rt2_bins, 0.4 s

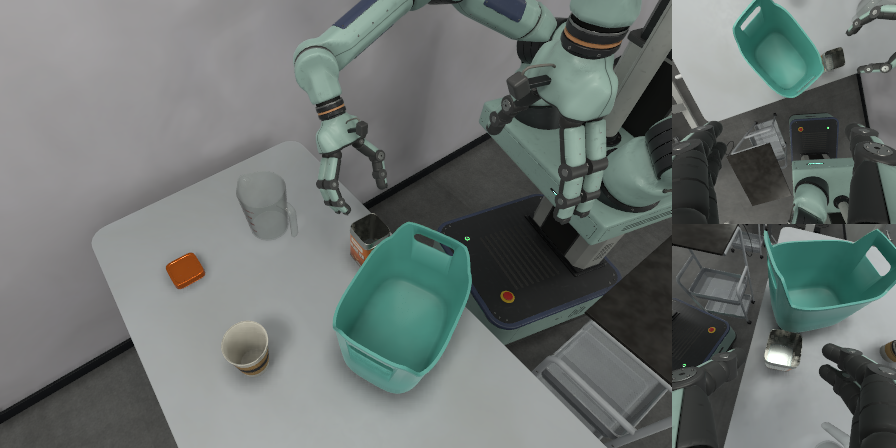R 697 26 193, -14 56 -81, 93 35 8, 98, tips 0 -61 177, 15 59 178, -15 59 178. L 540 276 456, 0 0 -100, 0 -100 0, 152, tips 0 92 177, 15 -91 178, -15 -91 178. Camera 947 597 884, -19 -58 -79, -94 34 -2

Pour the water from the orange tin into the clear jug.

0 129 138 105 135 146 108 91 128 128 128 128 128 128 128 128 128 128 128 128 128 128 128 0 128 128 128 128 128 128 128 128 128
